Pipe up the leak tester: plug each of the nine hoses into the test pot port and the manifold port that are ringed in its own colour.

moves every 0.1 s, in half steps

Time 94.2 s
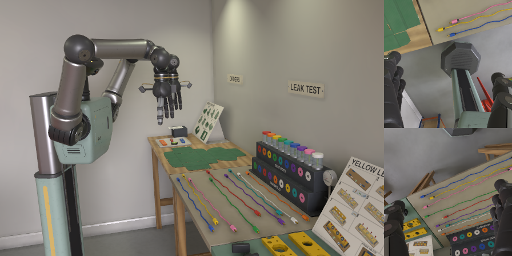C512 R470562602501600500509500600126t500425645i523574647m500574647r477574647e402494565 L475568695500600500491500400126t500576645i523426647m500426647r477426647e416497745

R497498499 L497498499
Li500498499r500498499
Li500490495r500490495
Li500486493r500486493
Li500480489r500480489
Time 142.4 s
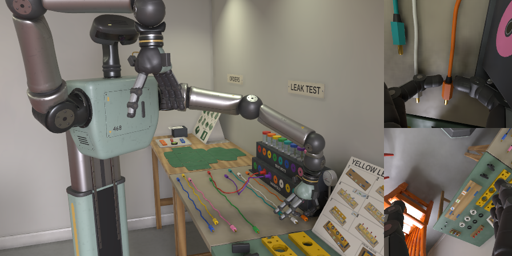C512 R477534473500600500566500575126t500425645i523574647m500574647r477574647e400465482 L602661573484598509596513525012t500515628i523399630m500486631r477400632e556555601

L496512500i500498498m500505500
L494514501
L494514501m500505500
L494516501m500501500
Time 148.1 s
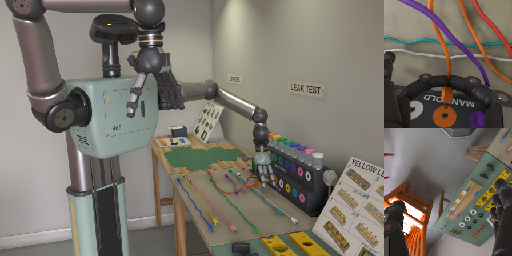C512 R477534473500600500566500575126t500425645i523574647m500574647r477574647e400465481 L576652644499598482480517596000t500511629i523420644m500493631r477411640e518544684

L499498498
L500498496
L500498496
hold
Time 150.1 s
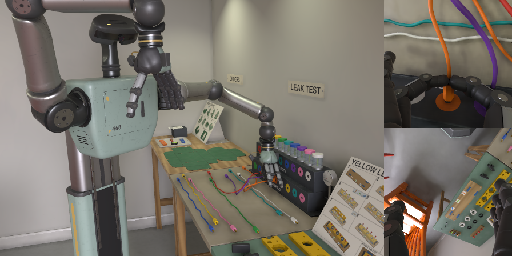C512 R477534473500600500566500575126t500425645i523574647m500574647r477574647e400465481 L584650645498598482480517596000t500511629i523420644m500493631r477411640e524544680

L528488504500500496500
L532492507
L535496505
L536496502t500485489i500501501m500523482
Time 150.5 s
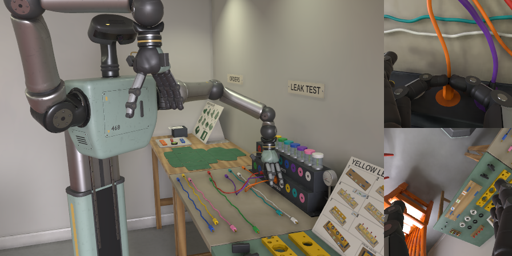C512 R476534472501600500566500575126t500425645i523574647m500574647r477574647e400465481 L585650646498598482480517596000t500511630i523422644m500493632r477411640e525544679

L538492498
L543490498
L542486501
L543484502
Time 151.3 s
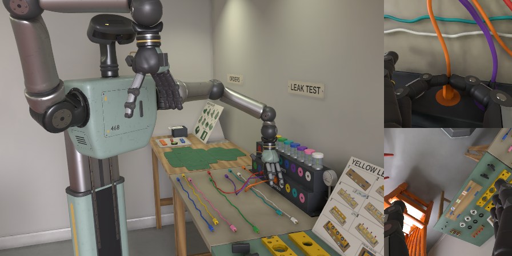C512 R475534472501600500566500575126t500425645i523574647m500574647r477574647e400465481 L585650646497598482480517596000t500511631i523423645m500493633r477411640e526544678

L529496502
L515496498
L504498495
L497500495
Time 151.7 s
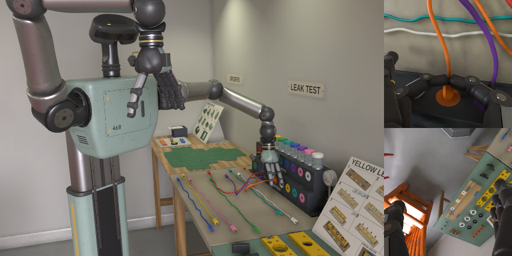C512 R477534473500600500566500575126t500425645i523574647m500574647r477574647e400465481 L585650646500598482479517596000t500511631i523423645m500493633r477411640e524544680

L495500496
hold
L498498497500500500500
hold
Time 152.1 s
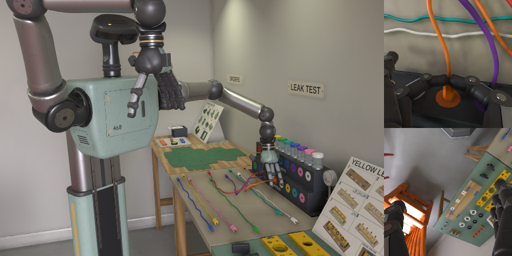C512 R477534473500600500566500575126t500425645i523574647m500574647r477574647e400465481 L585650645500598482479517596000t500510631i523423645m500493633r477411640e523544681

Li500499500
L499498498t500489492i500493497m500517487r500496497
L497496499t500500496i500486492m500502494r500492494
L497496499499500498500t500508499i500480487m500491498
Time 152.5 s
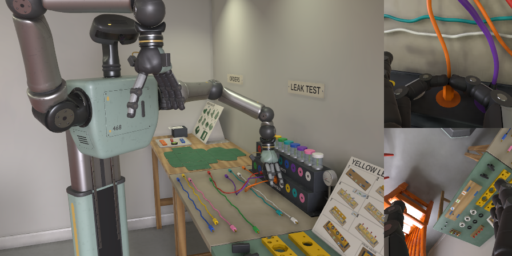C512 R477534473500600500566500575126t500425645i523574647m500574647r477574647e400465481 L585650645500598482479518596001t500512630i523414641m500492631r477409639e523544681

Lt500509499i500483488m500489498r500487489
L498496501t500509500i500487491m500488500
Lt500505500i500493494m500494501
Lt500502500m500498501r500493494
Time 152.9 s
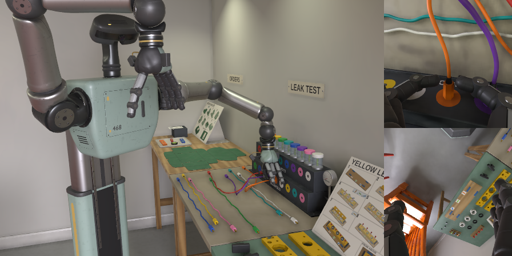C512 R477534473500600500566500575126t500425645i523574647m500574647r477574647e400465481 L585650645500598482479518596021t500520629i523399630m500482630r477402633e523544681

Lr500496496
Lt500499500m500501500r500496496
Lr500498498
L496496500
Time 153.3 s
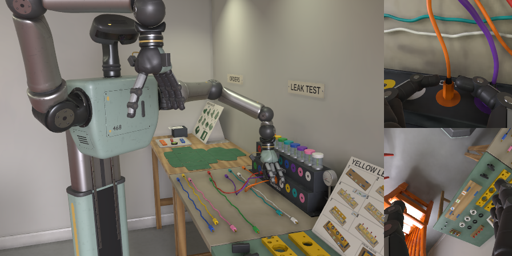C512 R477534473500600500566500575126t500425645i523574647m500574647r477574647e400465481 L585650645500598482479518596020t500519629i523398629m500482631r477397629e523544681

hold
L497496502
hold
hold
L497498499
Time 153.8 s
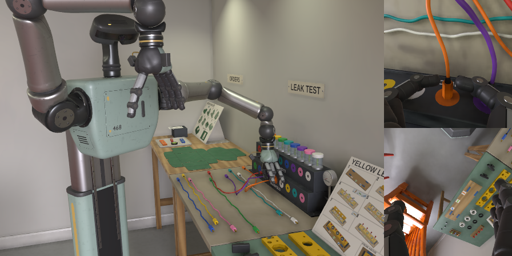C512 R477534473500600500566500575126t500425645i523574647m500574647r477574647e400465481 L585650646500598482479518596019t500519629i523398629m500482631r477397629e522544681

R497494499 L497494499
R497482499e504484502 L497482499e502488499
R496466500e503466501 L497464499e502470499
R494454501e504456502 L498452501e502458499
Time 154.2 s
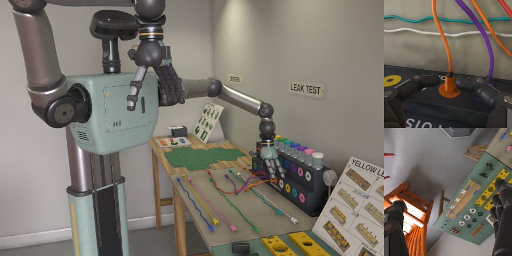C512 R477528473500600500566500575126t500425645i523574647m500574647r477574647e400461482 L585644646500598481479518596019t500519629i523398629m500482631r477397629e522541681

R496448500e506454506 L497446502e502456499
R497450499e508456505 L497448499e502456499
R497456499e505458501 L497454499e503458498
R496462500e503460498 L497462499e505460497
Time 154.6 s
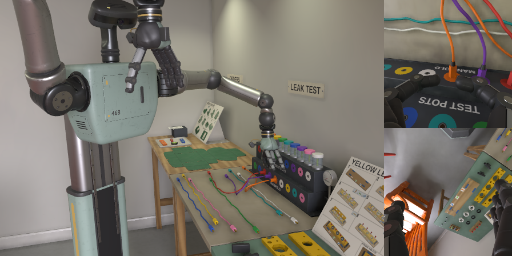C512 R477518473500600500566500575126t500425645i523574647m500574647r477574647e400452483 L585634646500598482479518596019t500519629i523398629m500482631r477397629e522531682

R496472500e502464492 L497470499e508460493
R496488500
hold
hold
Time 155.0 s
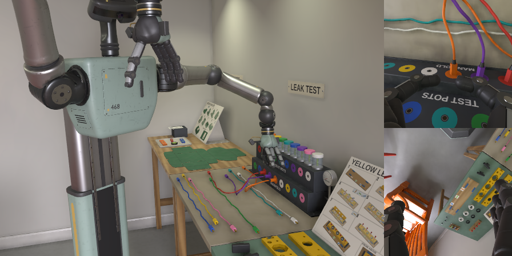C512 R477516473500600500566500575126t500425645i523574647m500574647r477574647e400447481 L585632646500598482479518596019t500519629i523397629m500482631r477397629e522526681

hold
hold
L489498486502506499500
L481498467502514499500
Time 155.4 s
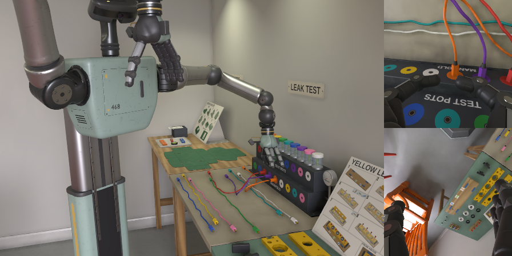C512 R477516473500600500566500575126t500425645i523574647m500574647r477574647e400447481 L584632644500598482483518597019t500519629i523397629m500482631r477397629e522526681

L475496443502526499500
L472494421504536500500
L471494399504546500500
L471496385503554498500
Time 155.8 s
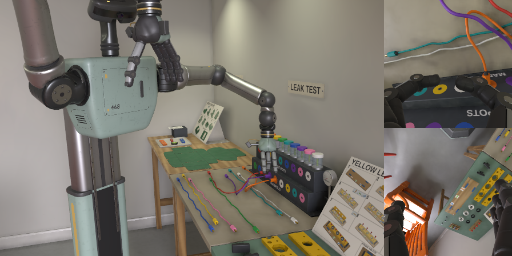C512 R477516473500600500566500575126t500425645i523574647m500574647r477574647e400447481 L578631624496599485513515598019t500519629i523397629m500482631r477397629e528526677

L482496376505558497500
L496496375505556497500
L511498373503558498500e577502399
L525498376503558498500e575500384
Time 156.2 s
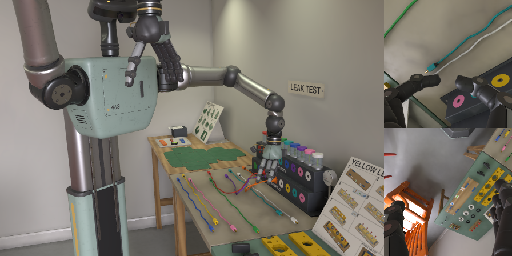C512 R477516473500600500566500575126t500425645i523574647m500574647r477574647e400447482 L579631597492599492554511583019t500519629i523397629m500482631r477397629e543527659

L537498381502558496500e564500376
L540502383501558495500e555500370
L544510386501556495500e542506363
L542522394501556495500e529514364
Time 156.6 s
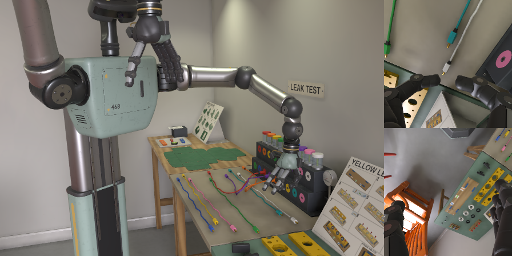C512 R477516473500600500566500575126t500425645i523574647m500574647r477574647e400447481 L589634572493600497585508552019t500519629i523397629m500482631r477397629e555528631

L529546423501550495500
L516564456500542496500
L504558484500528496500
L498542497498518497500
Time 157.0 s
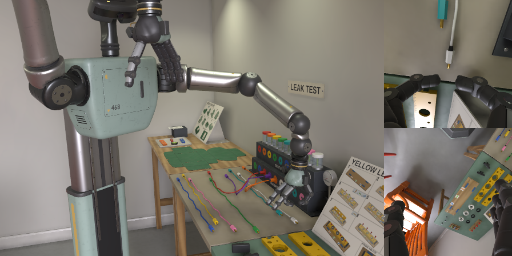C512 R477516473500600500566500575126t500425645i523574647m500574647r477574647e399447482 L593646562494600499596506526019t500519629i523397629m500482631r477397629e557533613

L497520502
L499504503
hold
hold
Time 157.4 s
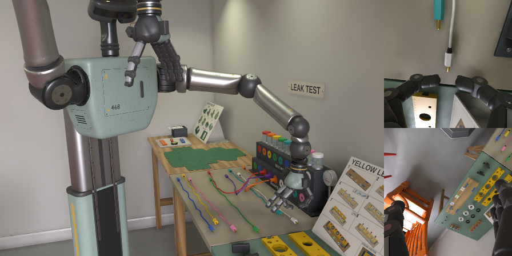C512 R477515473500600500566500575126t500425645i523574647m500574647r477574647e399447482 L593648563495600499597505525019t500519629i523397629m500482631r477397629e557535612

L494508506
L493518511
L491528517
L491536519
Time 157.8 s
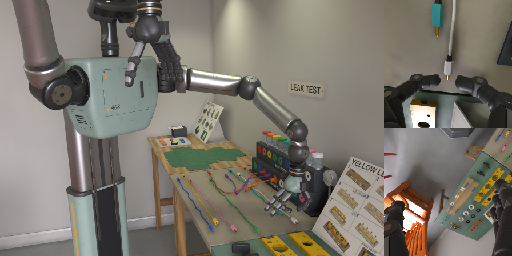C512 R477516473500600500566500575126t500425645i523574647m500574647r477574647e400447482 L592653566495600499597505525019t500519629i523397629m500482631r477397629e556537613

L487542522
L488540519
L491530512501500497500
L496522505t500499500m500502500
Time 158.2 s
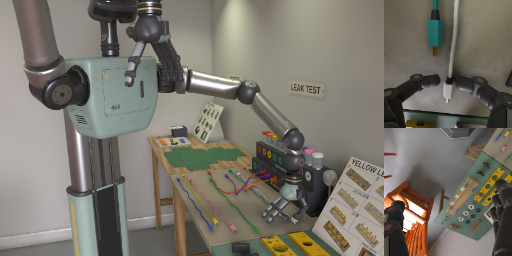C512 R477515473500600500566500575126t500425645i523574647m500574647r477574647e400447482 L590661569495600499597505525019t500519629i523397629m500482631r477397629e556542614

L497512499t500495500m500505500
L497506499m500505500
Lm500505500
L494506501m500505500
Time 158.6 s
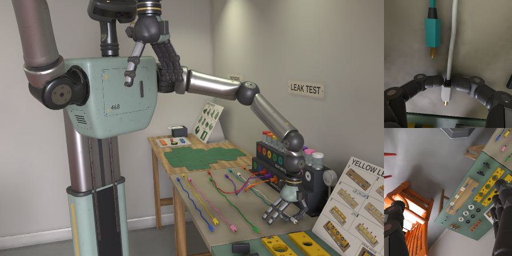C512 R477516473500600500566500575126t500425645i523574647m500574647r477574647e400447482 L591662569496600499597504525010t500515628i523397629m500487631r477397629e555543614

Lt500498501m500505500
L494508501t500500499i500501501m500504498r500501501
Lt500495497i500503503m500511493r500506505
Lt500491494i500506505m500517488
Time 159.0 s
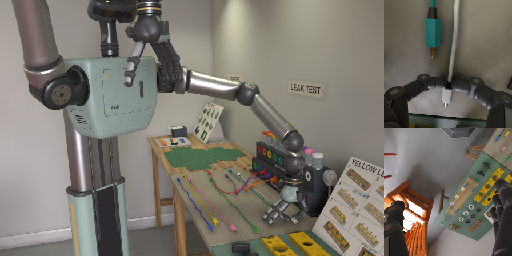C512 R477516473500600500566500575126t500425645i523574647m500574647r477574647e400447482 L591663569496600499597504525004t500513626i523399630m500492628r477400631e555543614

L494498501t500490495i500506505m500516489r500506505
L491486501t500489496i500506505m500517490r500506505
R496498500 L490470499i500506505r500506505
L486458496i500507505m500518489r500507505
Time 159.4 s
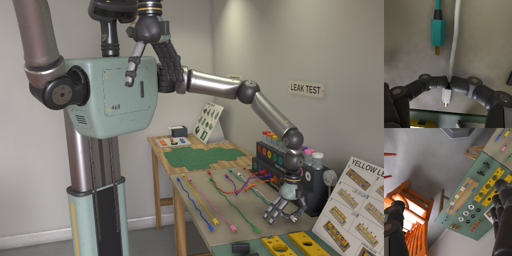C512 R477516473500600500566500575126t500425645i523574647m500574647r477574647e400447482 L589659569496600499597504525001t500512627i523406636m500493629r477406637e556541615

L485450497t500489495i500507504m500519488r500507504e506468510
L485450497t500488494i500507504m500519487r500506504
L489456497i500507504r500507504
L492466498i500507504m500520486r500507504
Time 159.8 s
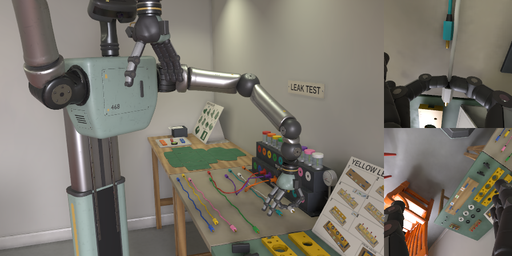C512 R477515473500600500566500575126t500425645i523574647m500574647r477574647e400447482 L587649568496600499597504525001t500511627i523414641m500493630r477414642e556535620

L495478499t500488493i500507504r500505502
Li500506503r500504502
Li500505502r500503501
L497498499r500504502
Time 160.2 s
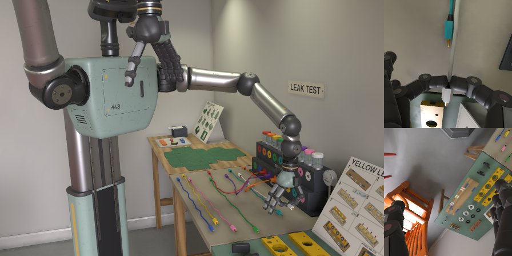C512 R477516473500600500566500575126t500425645i523574647m500574647r477574647e400447482 L587648568496600499597504525001t500511627i523422645m500493630r477420644e556534621

L497498502500498500500
L493494516500494500500
L489490532501490502500
L484486551499478503500
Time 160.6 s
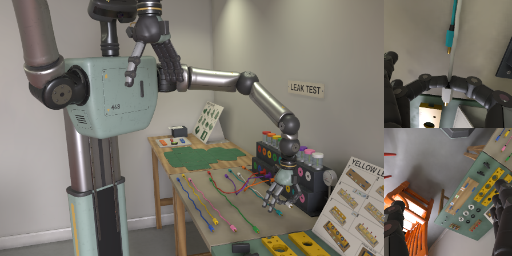C512 R477516473500600500566500575126t500425645i523574647m500574647r477574647e400447482 L585647573495600499595505531001t500511627i523423645m500493630r477422645e556533624

L482482564497466502500
L478472576498454504500
L475458575498446504500
L479436554497444502500
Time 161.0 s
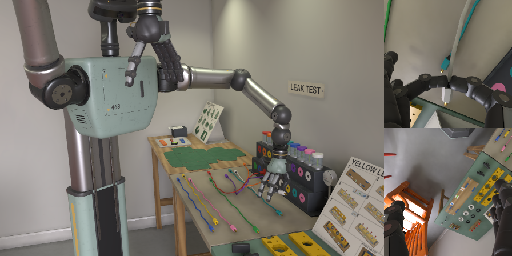C512 R477515473500600500566500575126t500425645i523574647m500574647r477574647e400447482 L581640588494600494577508563001t500511627i523423645m500493630r477422645e551531643

L477420537498444504500
L474424543496444505500
L470446564495444503500
L471474580497444502500
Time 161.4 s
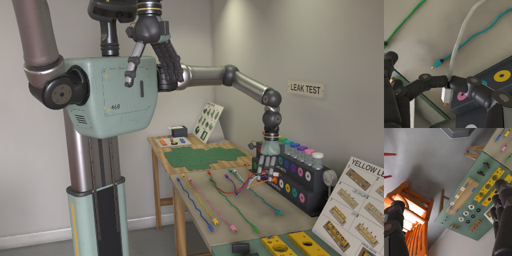C512 R477516472500600500566500575126t500425645i523574647m500574647r477574647e400447481 L575626600496599489544512589001t500511627i523423645m500493630r477422645e541526662

L474498590497444502500
L485518593496444500500
L495534586496444500500
L506550578496446500500
